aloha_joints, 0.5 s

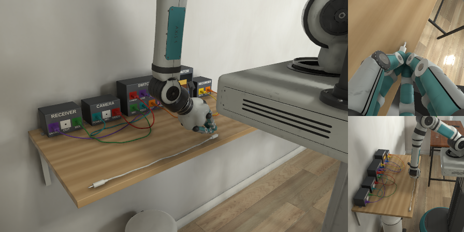R joints -29 48 127 122 -51 102, 381 -15 971, 1 -75 -66, -95 19 -23, 6, tips 0 -13 149, 8 -3 150, 9 8 152, -3 7 150, -9 -3 150. Torso joints 862. Base. Camera -161 588 1336, 71 -59 -38, -63 -77 1
[-0.498, 0.836, 2.219, 2.122, -0.894, 1.787, 0.04, 0.000, -0.013, 0.149, 0.008, -0.003, 0.150, 0.009, 0.008, 0.152, -0.003, 0.007, 0.150, -0.009, -0.003, 0.150, 0.862, 0.000, 0.000, 0.000]

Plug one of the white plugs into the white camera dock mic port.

[-0.555, 0.834, 2.225, 2.135, -0.895, 1.801, 0.16, 0.000, -0.023, 0.147, 0.024, -0.005, 0.147, 0.011, 0.017, 0.147, -0.011, 0.017, 0.147, -0.024, -0.007, 0.147, 0.862, 0.000, 0.000, 0.000]
